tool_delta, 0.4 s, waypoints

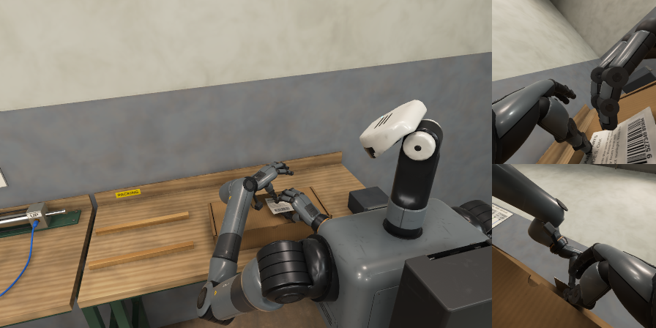R 87 711 937, -60 42 68, -28 -91 31, 30, tips 17 21 123, 25 68 125, 6 68 125, -14 68 121. L 93 691 1040, 52 71 48, -53 71 -46, 89, tips 17 5 124, 28 -100 125, 6 -100 125, -17 -100 121. Base. Camera 1688, -3 50 87, 100 5 0

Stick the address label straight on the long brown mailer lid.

R501503501500500500504t500497501i500501500m500499499r500500500 L499504505501500500507t499512496i499500500m500500500r500500500 B500500500
